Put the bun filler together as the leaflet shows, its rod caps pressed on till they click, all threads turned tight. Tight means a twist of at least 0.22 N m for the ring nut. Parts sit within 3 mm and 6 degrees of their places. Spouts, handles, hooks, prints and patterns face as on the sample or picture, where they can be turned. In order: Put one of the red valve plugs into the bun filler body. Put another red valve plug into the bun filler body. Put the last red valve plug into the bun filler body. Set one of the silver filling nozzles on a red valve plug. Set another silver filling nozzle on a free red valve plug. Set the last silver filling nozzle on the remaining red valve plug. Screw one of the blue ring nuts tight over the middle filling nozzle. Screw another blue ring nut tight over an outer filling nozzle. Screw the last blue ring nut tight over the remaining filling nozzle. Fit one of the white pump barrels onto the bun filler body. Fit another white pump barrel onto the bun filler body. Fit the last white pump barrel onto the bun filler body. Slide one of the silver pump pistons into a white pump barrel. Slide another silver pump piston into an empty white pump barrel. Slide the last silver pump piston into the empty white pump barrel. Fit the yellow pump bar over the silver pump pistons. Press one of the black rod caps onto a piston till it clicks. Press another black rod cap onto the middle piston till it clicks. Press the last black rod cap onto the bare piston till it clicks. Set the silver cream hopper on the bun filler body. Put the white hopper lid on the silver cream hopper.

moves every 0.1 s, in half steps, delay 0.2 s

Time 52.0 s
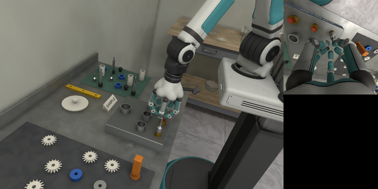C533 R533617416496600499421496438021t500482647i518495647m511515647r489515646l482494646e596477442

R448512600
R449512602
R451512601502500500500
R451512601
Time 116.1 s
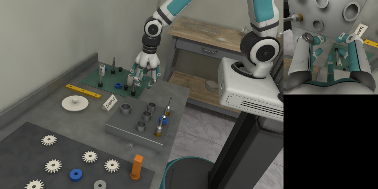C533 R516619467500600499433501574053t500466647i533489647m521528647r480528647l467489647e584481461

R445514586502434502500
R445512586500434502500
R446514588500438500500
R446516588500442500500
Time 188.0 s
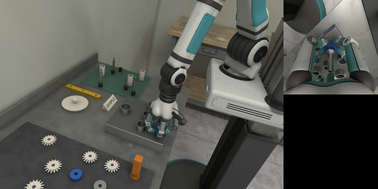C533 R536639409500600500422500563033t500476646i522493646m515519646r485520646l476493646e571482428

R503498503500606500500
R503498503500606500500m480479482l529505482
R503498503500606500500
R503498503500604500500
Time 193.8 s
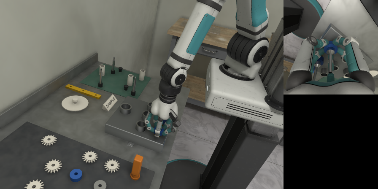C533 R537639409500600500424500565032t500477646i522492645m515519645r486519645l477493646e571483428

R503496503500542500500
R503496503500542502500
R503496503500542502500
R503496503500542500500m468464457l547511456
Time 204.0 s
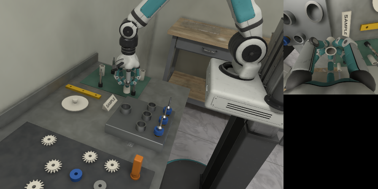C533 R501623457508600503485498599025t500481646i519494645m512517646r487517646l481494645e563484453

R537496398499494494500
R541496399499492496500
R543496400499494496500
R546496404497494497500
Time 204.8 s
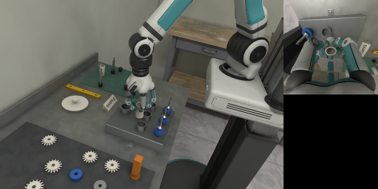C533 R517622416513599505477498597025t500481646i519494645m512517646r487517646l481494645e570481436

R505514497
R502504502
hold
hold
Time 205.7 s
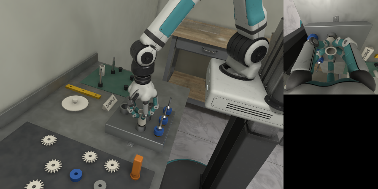C533 R517626415513599504477499597025t500481646i519494645m512517646r487517646l481494645e567483433

R500502500500494500500
R500502500498488500500
R502502502497480503500
R505504503495476505500
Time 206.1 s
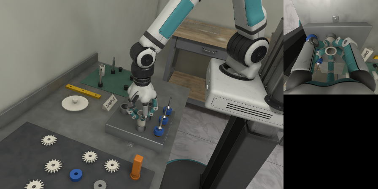C533 R517627414512599505471499596025t500481646i519494645m512517646r487517646l481494645e567484433

R509508502494474510500
R511510504495476513500
R511510504495480513500m477473474l530511479
R509512502494484512500
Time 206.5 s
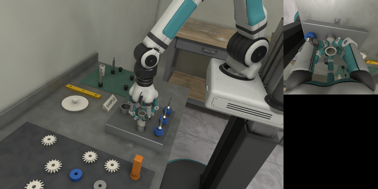C533 R518628415504600503454499589025t500481646i519494645m512517646r487517646l481494645e569482434

R507514503496490509500
R504514501
R502516502
R502518502
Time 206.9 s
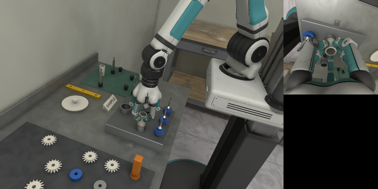C533 R519630415499600501449499586025t500481646i519495645m512517646r487518646l480494645e571481434

R502518502
R502518502
R502518502
R502518502
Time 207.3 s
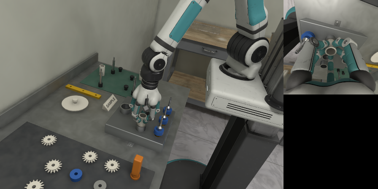C533 R519632415499600501449499586025t500481646i519495645m512517646r487517646l480494645e569482434

R502518502
R502516502
R502512502
Ri469510476m480471475r521471475l532510477
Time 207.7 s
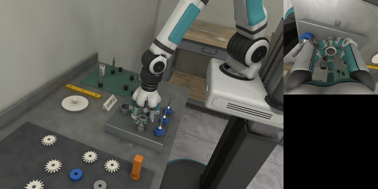C533 R519633415499600501449499586025t500481646i518495645m512517646r486517646l480494645e568483433

hold
R502512502
R502510502
R502504502
R502500502t500516491i478507487m486480486r515480486l522507487
R502500502t500504498i494502497m496495497r504495497l506502497
Rt500499500i500500499m500500501r500500501l500501500
Ri500500499m500500499r500500499l500500499
Rt500500499i500500499m500500499r500500499l500500499
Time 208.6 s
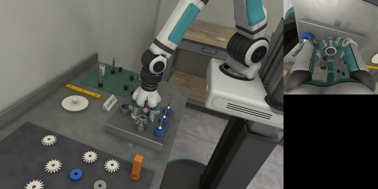C533 R519633415499600501449499586030t500479646i521494645m513519646r485519646l478493645e568483433

Rt500500499i500500499m500500499r500500499
Rt500497500i503499500m502502500r498502500l497499500
Rt500492500i507497501m504505500r496505500l493497501
Rt500491501i508497501m505506500r496506500l492497501
Rt500495500i505498501m503504500r499504500l495498501
R502492502t500498501l499500501
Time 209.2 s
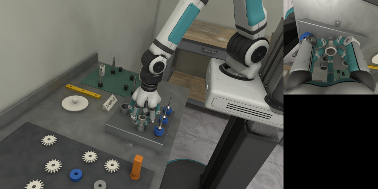C533 R519633415499600501449499586043t500471646i527491646m517524646r482524646l472491646e568483433

R502474502r501500500
R503456514
R504446544
R502450575
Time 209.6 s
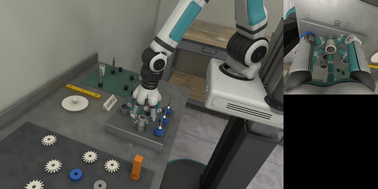C533 R519627417499600501449499586044t500470647i528491646m518525646r482524646l472491647e572480435

R503472598
R504492608
R505500612
R503498612
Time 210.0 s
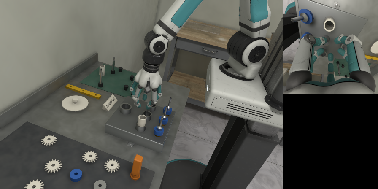C533 R519622435499600500449500586044t500470647i528491646m518525646r483524646l472491647e578476444

R505500614
R505500614
R505500614
R504500612
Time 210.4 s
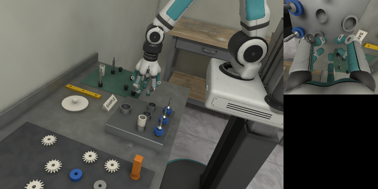C533 R520622459499600500449500586044t500470647i528491646m518525646r483524646l472491647e579476453

R503500612
R503500614502498500500
R505500614
R505500614
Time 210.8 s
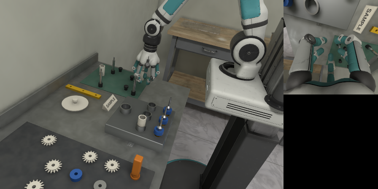C533 R520622483499600500449500586044t500470647i528491646m518525646r483524646l472491647e578477462

R503500614
R503500614500500500500
R503500614
R503500612
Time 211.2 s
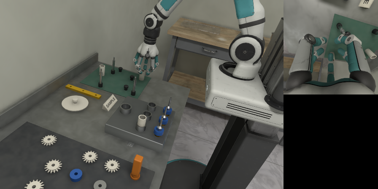C533 R521622507499600499448500586044t500470647i528491646m518525646r483524646l472491647e575481473

R504500612
R505510605
R503534587502500500500
R502554563
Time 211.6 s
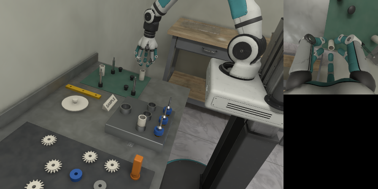C533 R522624534499600499448500586044t500470647i528491646m518525646r483524646l472491647e573486484

R501552531
R502538508
R502518498
hold
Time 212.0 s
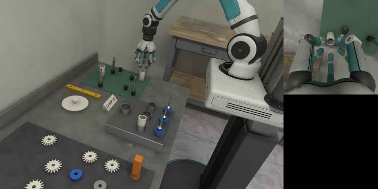C533 R521634540500600499448500586044t500470647i528491646m518525646r483524646l472491647e569494493

hold
hold
R502498500
hold
hold
R502498498
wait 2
R502512500
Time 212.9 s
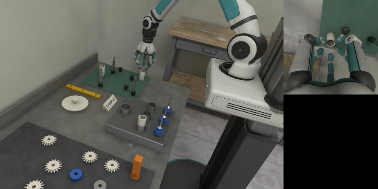C533 R522634540500600500448500586044t500470647i528491646m518525646r483524646l472491647e568494493

R502528500
R502536500
R502536498
R502528498
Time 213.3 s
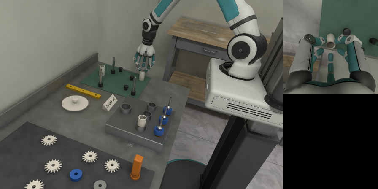C533 R522640540500600500448500586044t500470647i528491646m518525646r483524646l472491647e566497495

R502520500
hold
R502502500
Rt500502500i499500501l502501500
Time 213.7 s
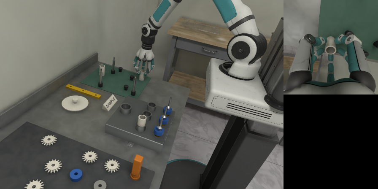C533 R522644540500600500448500586044t500470647i528491646m518525646r483524646l472491647e564500497

Rt500506500i496501501m498497501r502497501l505502500
Rl505502500
Rt500506499i494502499m498496500r503496500l506501499
Rt500506500i494502500m497495500r503495500l506501500
Rt500505500i494502500m497495500r503495500l505501500
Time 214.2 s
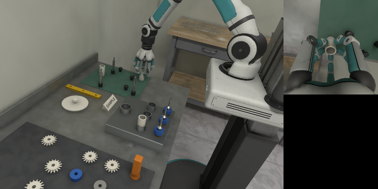C533 R522644540500600500448500586036t500476647i524492647m516522647r484522647l477493647e564500497

Rt500505500i495502500m497496500r503495500l505502500
Rt500501499i498501499m499499499r502498499l502501499
Rt500511494i485505491m491488492r510487491l515505491
Rt500520488i472509481m483477482r517476481l527509481
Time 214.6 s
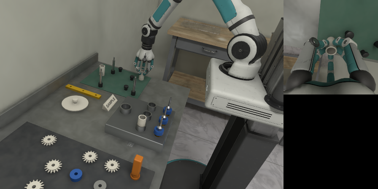C533 R522644540500600500448500586029t500479647i521493648m514519647r486519648l480493647e564500497

Rt500526483i465511473m478471474r521470473l534511473
Ri466511474m479472476r520470474l533511475
Rt500524484i467511475r520471475
hold
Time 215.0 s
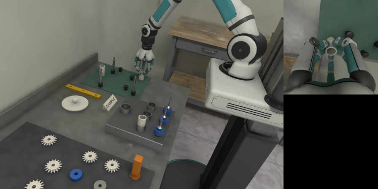C533 R522644540500600500448500586026t500481646i519494646m513517646r488518646l482493646e564500497

hold
R502478498
R503458493
R502442471
R501440442500500498500
R502454418501500496500
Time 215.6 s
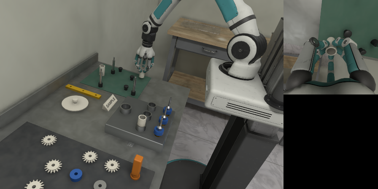C533 R522635535500600500448500586026t500481646i519494646m513517646r488518646l482494646e567495493

R502472401501500496500m479473477r519470475
R503482395499500496500
R503484393499500496500
R505486394499498496500
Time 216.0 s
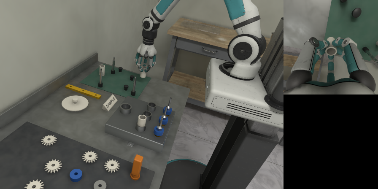C533 R522630514503600501448501586026t500481646i519494646m513517646r488518646l481493646e570486480

R505486394499498496500
R505486394499500496500
R503484395499500496500
R503484395499500494500
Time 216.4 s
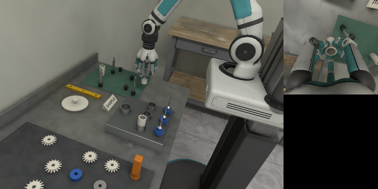C533 R523627494505600501448502585026t500481646i519494646m513517646r488518646l481493646e572481468

R503484395499500494500
R503486395499500496500
R503484395499500496500r519469474l532512475
R505484394
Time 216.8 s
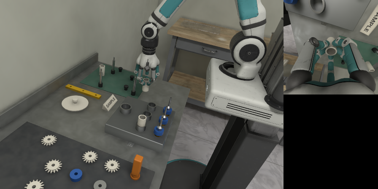C533 R523624468509600502448503585026t500481646i519494646m513517646r488518646l481493646e574478458

R504484397497500497500
R504486397497500497500
R502488399499500496500
R502496409
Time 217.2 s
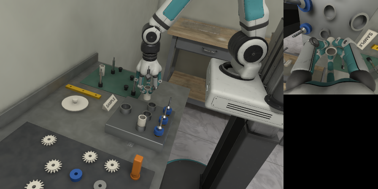C533 R524621446512599502448504585026t500481646i519494646m513517646r486517646l481494646e577477449

R500508428498500498500
R501520461
R501524487
R500516500
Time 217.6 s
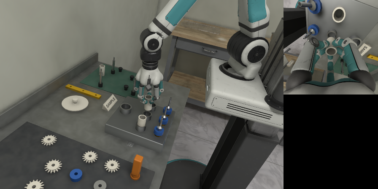C533 R524624433514599502448505585026t500481646i519494646m513517646r486517646l481494646e574478443

hold
Rr521471474
hold
hold
hold
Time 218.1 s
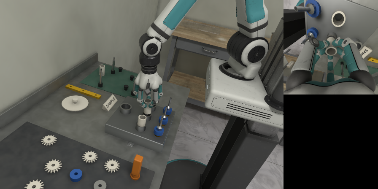C533 R524625433513599502448506585026t500481646i519494646m513517646r487517646l481494646e572479442

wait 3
R502502502
R504506499
R504508499
R504506499
R502504502500498500500
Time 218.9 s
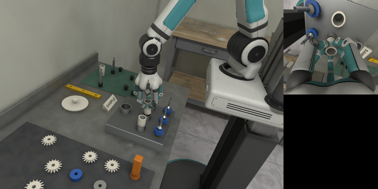C533 R524626432513599502448506585026t500481646i519494646m513517646r487517646l481494646e571480442

R500502502500496500500
R500502502500490500500
R500504502498482502500
R502506502497476505500
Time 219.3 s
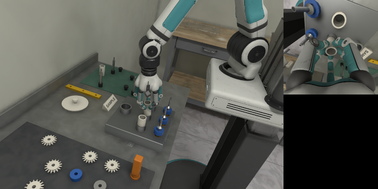C533 R524627433514599502445506583026t500481646i519494646m513517646r487517646l481494646e570480442

R507508503496474511500m479474477r522471474
R511510502495474513500
R511512502495478513500
R511512504497482513500
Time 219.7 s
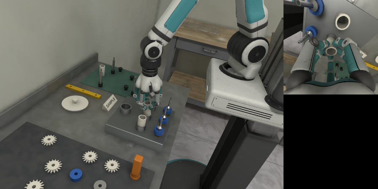C533 R524628433507600502430504572026t500481646i519494646m513518646r487518646l482493646e572479442

R509512504498490511500
R507514503
R504518501498500502500i467510476r520470474l532513476
R502518502
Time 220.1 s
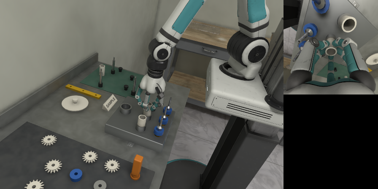C533 R526629433500600501425499566026t500482645i519494646m513518645r488518646l482493646e574478442

R503518503500500500500
R502518502
R502518502
R502516502
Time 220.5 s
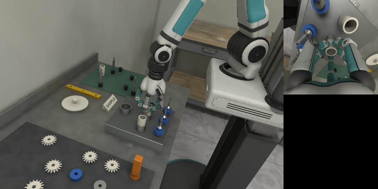C533 R526632433499600500425499566026t500482645i519494646m513518645r488518646l481494646e572479442

R502516502
R503516503
R503514503
Ri467511475m480472476r520471475l533511475
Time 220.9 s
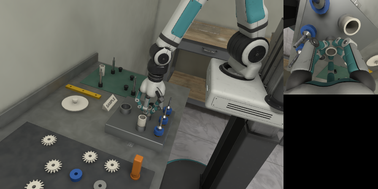C533 R526634433499600501425499566026t500482645i519494646m513518645r488518646l481494646e571480441

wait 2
R502506502
R502500502t500518489i474508483m484478484r516477483l526509483
Rt500506497i490503496m494492496r506491496l510503496
Rt500499500i499500500m500499500r500499500l501500500
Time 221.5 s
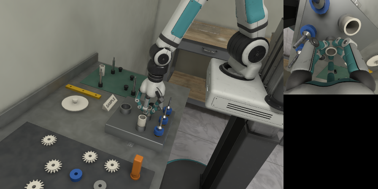C533 R526633433499600500425499566026t500482645i519494646m513518646r488519646l481494646e571480442

Ri501500500m500500499r500500499l500500499
Rm500500499r500500499l500500499
R502502502t500500499i500500499m500500499r500500499l500500499
Rt500498500i502499499m501502500r499502500l498499500
Rt500492500i507498499m504506500r496505500l493498500
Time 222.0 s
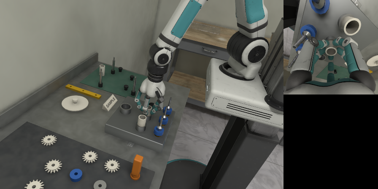C533 R526633433499600500425499566031t500479646i521493646m515520646r486520646l479493646e571480442

Rt500490500i509497500m505507500r495506500l491497500
Rt500493501i506498501m503505501r497503501l494498501
R502496502m501501501
R500478502m499499501
R497460507r500499500
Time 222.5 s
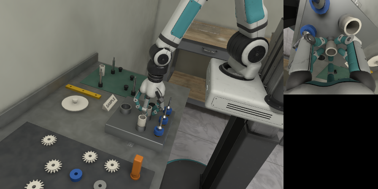C533 R526634433499600500425499566046t500470646i529491646m519526646r482525647l471490647e571480442

R486450530500498500500m499499500
R471452556500496500500
R455472576500494500500
R448492587500494500500
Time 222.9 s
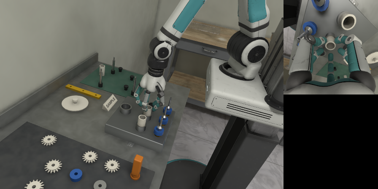C533 R522624439499600500424499565045t500470647i529491647m518524647r482525647l471490647e578476445

R445504592500494500500
R445506594502492500500
R447506594502492500500
R447504592500492500500
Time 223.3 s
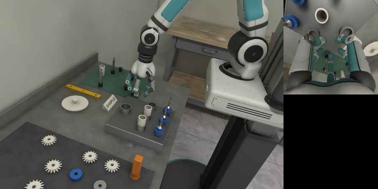C533 R510624458500600500420500561045t500470647i529491647m518524647r482525647l471490647e571479453

R447504592500492502500
R447504592502492502500
R447504592502492500500
R445504592502492500500
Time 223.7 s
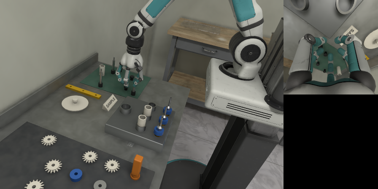C533 R500625475500600499417500556045t500470647i529491647m518524647r482525647l471490647e563485462

R447504592500492502500
R447504592500492502500
R447504592500492500500
R447504592502492500500
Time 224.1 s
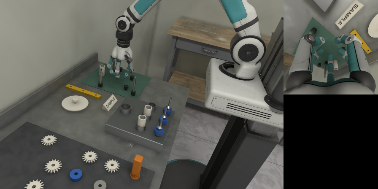C533 R487626495500600499414500551045t500470647i529491647m518524647r482525647l471490647e555493471

R447504592502492502500
R447504592500492502500
R447504592500494502500
R446506590500494502500
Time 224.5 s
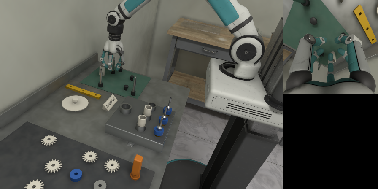C533 R475628515500600500411500546045t500470647i529491647m518524647r482525647l471490647e548505481

R449510585502494502500
R455514576502496500500
R472522547
R488526521500498502500
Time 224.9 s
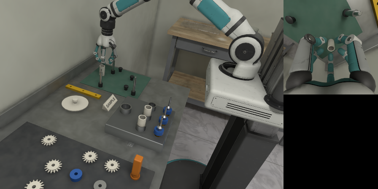C533 R464630534500600500409500542045t500470647i529491647m518524647r482525647l471490647e541522490

R499516504
hold
R502498498
hold
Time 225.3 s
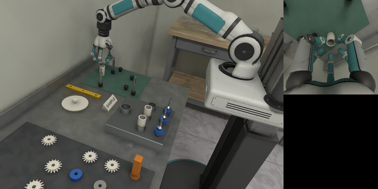C533 R461634538500600500409500541045t500470647i529491647m518524647r482525647l471490647e540526492

hold
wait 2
R502498498
hold
hold
